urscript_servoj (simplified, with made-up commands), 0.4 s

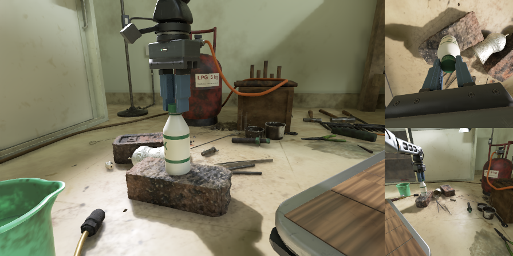R joints -43 3 7 83 0 -86 107, 642 248 216, -1 1 -100, 95 32 0, 28. Torso joints 23. Camera 242 448 291, 83 -49 -27, -52 -85 -2
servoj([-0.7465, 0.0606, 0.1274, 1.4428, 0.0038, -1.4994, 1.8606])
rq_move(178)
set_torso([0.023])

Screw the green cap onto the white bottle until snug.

servoj([-0.7463, 0.0593, 0.1277, 1.4406, 0.0046, -1.4966, 1.8603])
rq_move(91)
